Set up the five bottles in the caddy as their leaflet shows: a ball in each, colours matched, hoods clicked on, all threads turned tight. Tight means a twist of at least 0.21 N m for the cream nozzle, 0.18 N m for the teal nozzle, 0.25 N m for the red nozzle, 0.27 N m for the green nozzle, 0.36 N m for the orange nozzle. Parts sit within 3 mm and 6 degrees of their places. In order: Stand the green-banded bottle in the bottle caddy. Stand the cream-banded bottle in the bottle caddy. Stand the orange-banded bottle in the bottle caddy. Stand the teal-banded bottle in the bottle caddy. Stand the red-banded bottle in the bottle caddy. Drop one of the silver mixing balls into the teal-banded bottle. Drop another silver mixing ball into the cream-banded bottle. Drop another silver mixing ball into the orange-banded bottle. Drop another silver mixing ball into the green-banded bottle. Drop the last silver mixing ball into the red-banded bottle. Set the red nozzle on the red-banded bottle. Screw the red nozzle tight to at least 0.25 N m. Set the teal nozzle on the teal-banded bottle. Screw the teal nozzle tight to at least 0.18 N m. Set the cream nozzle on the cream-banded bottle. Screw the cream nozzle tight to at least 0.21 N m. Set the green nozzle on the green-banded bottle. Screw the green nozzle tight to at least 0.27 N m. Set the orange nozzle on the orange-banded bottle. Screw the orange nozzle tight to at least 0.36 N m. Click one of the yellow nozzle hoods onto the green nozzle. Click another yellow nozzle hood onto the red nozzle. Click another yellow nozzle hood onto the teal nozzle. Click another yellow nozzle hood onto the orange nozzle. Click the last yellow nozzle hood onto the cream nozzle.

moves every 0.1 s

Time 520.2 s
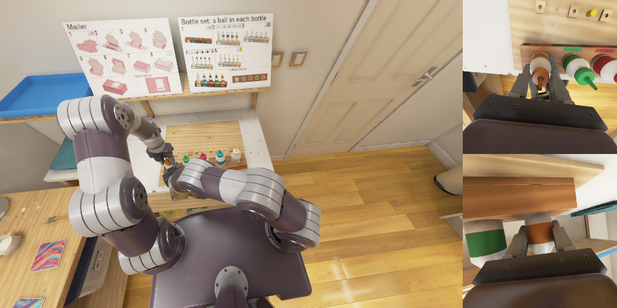C557 R422680347455547576414500449049e481594291 L424668345500600500600500504041e437556304

hold
hold
hold
L501499499500504500500
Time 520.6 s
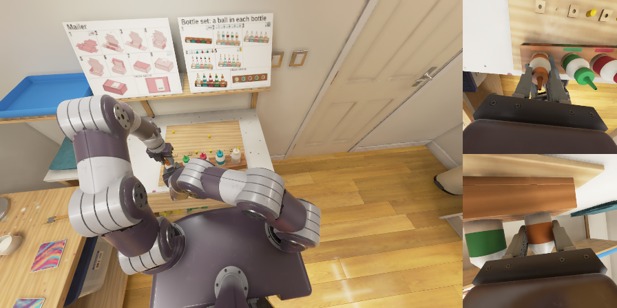C557 R422680347455547576414500449049e481594291 L424668345500600500600500504032e437556304

L501499499500525500500
L501499499500547501500
L501499499500556501500
L501499499500558500500
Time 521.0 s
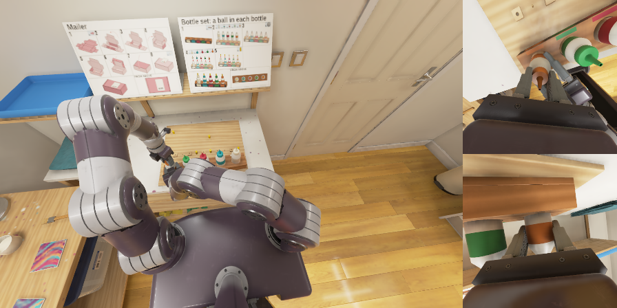C557 R422680347455547576414500449049e481594291 L424668345500600500585500448032e437556304

L501499499500558500500
L501499499500558501500
L501499499500557501500
L501499499500557500500
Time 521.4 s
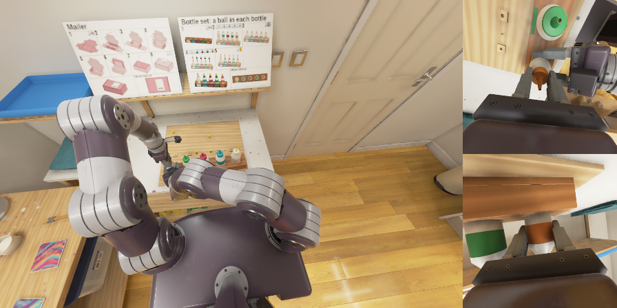C557 R422680347455547576414500449049e481594291 L424668345500600500514500401032e437556304

L501499499500558500500
L501499499500558501500
L501499499500558501500
L501499499500559501500
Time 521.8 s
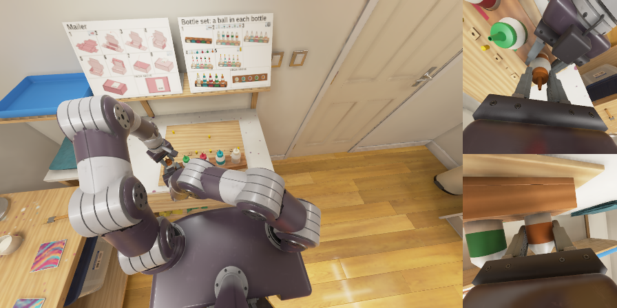C557 R422680347455547576414500449049e481594291 L424668345501600500432500427032e437556304

L501499499500559501500
L501499499500558501500
L501499499500558501500
L501499499500558501500
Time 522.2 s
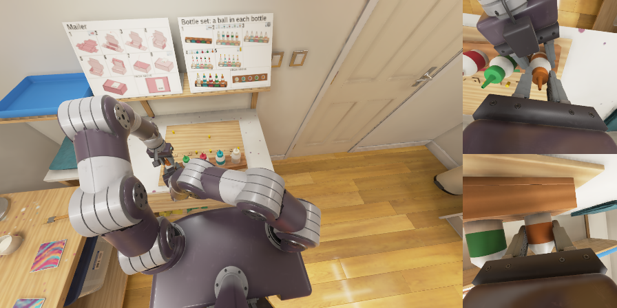C557 R422680347455546576414500449049e481594291 L424668345500600499400500506032e437556304

L501499499500558501500
L501499499500558500500
L500499499500558500500
L500499499501558501500
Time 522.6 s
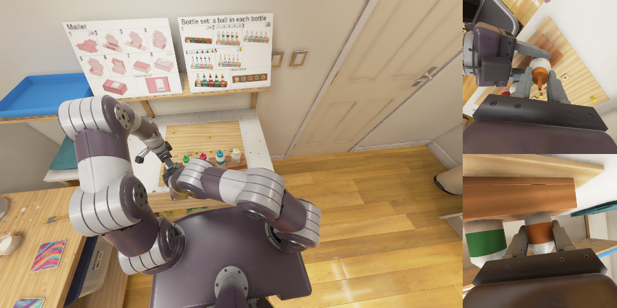C557 R422680347455547576414500449049e481594291 L424668345501600499442501581032e437556304

L501499499501559501500
L501499499500559501500
L501499500500558501500
L501499500501557500500
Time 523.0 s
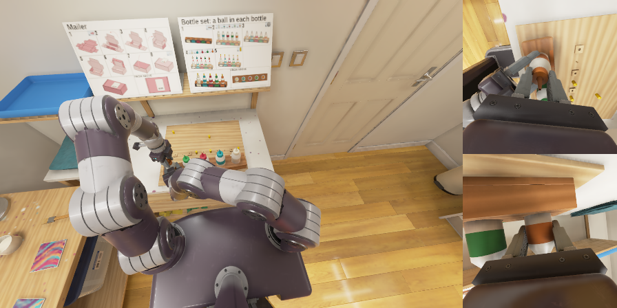C557 R422680348455547576414500449049e481594291 L424669345500600499526501597032e437556305

L501499499501558500500
L501499499501554500500
L501499499500533501500
L501498499500512500500
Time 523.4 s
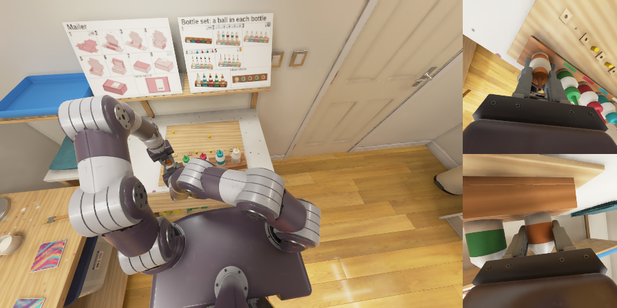C557 R422680348455547576414500449049e481594291 L424669345500600500584500555032e437556304

hold
hold
L501499499500499500510
L501499499500500500509
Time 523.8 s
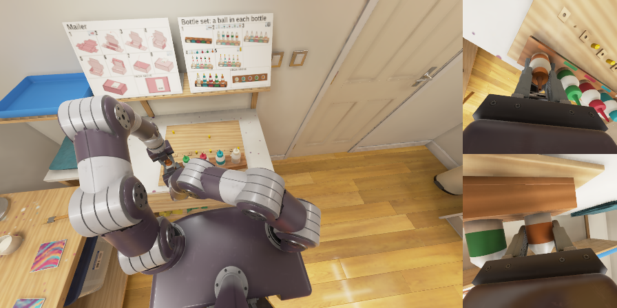C557 R422680347455547576414500449049e481594291 L424669345500600500585500553042e437556304

hold
hold
L501499500500495501500
L501499500500475500500
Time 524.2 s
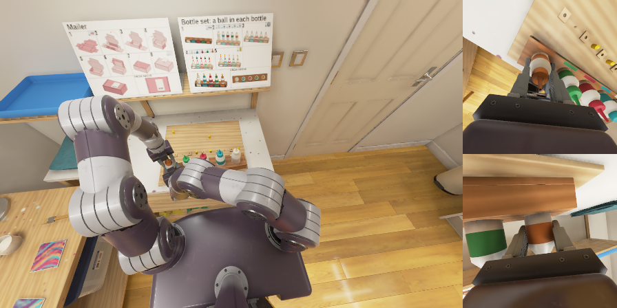C557 R422680348455547576414500449049e481594291 L424669345500600500583500555041e437556304

L501499499501455500500
L501499499500445500500
L501499499500443500500
L501499499500443500500
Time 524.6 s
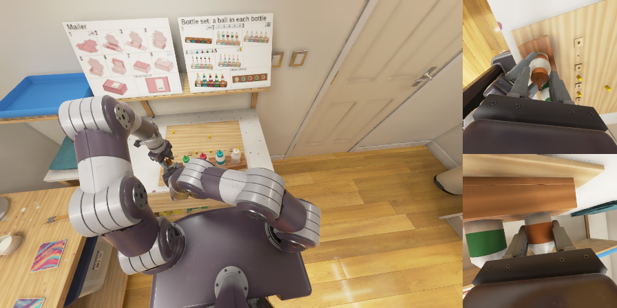C557 R422680348455547576414500449049e481594291 L424669345500600500521500598041e437556304

L501499499500447500500
L501499499500467500500
L501499499500489500500
hold
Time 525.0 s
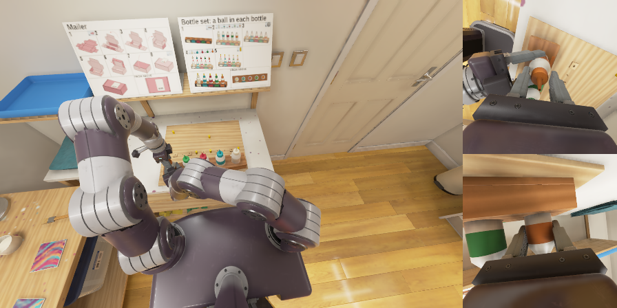C557 R422680347455547576414500449049e481594291 L424669345500600500470500596041e437556304

hold
L502499499500500500481
hold
hold
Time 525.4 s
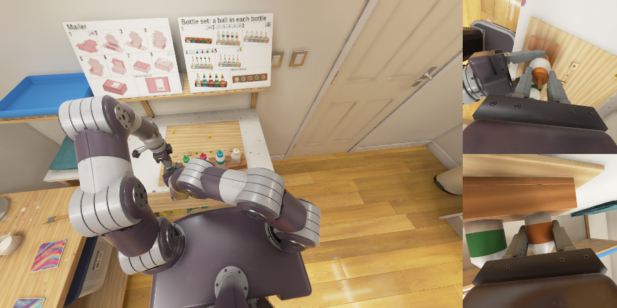C557 R422680348455547576414500449049e481594291 L424669345500600500470500595032e437556304

hold
L501499499500503500500
L501499499500515500500
L501499499500527500500
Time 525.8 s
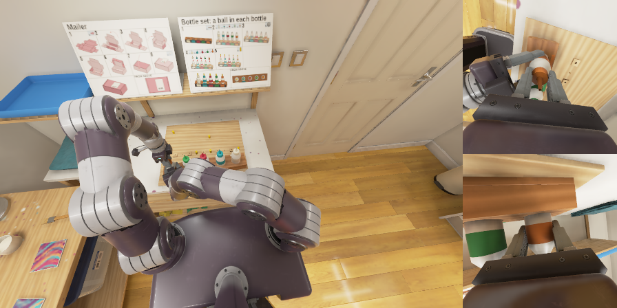C557 R422680347455547576414500449049e481594291 L424669345500600500486500599031e437556304

L501499499500533500500
L501499499500533500500
L501499499500526501500
L501499499500520501500
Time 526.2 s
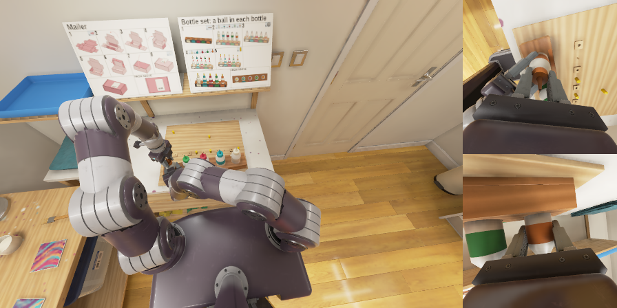C557 R422680347455547576414500449049e481594291 L424669345500600500529500596031e437556304

L501499499500518500500
L501499499500518500500
L501499499500517501500
L501499499500517501500
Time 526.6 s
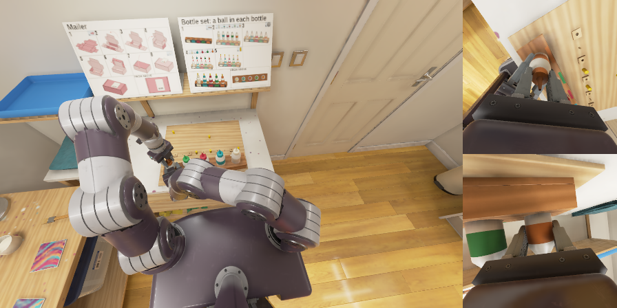C557 R422680348456547576413500450049e481594291 L424669345500600500552500585031e437556304

L501499499500514500500
R501499499500500500500 L501499499500497500500
hold
hold
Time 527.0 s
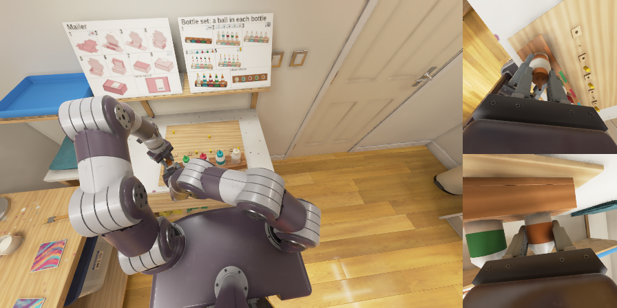C557 R422680347455547576414500449049e481594291 L424669345500600500554500584031e437556304

hold
hold
R501499500500501500519 L501499499500498500513
hold
hold
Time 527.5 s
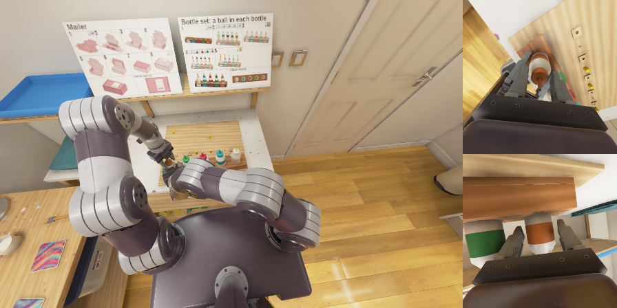C557 R422680348455547576414500449068e481594291 L424669345500600500553500585044e437556304

hold
R502498497 L502497499
R507493489500497500500 L502489500500495500500
R513486480500493500500 L503479500501488500500
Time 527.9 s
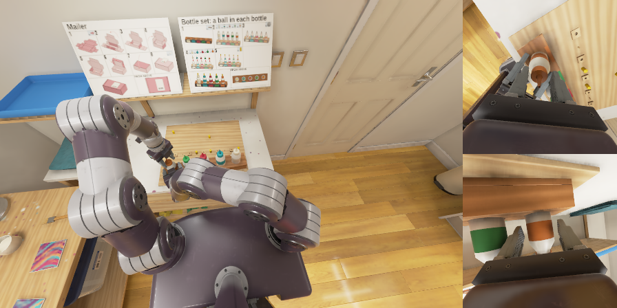C557 R424678344453547575415500447068e482593290 L424666345500600500547500588044e438555303

R521478469500487500500 L508467501501477500500
R530472462500482500500 L514462504500467500500
R539470463500479500500 L525475512499463500500
R546471470499480499500 L534492522499463500500
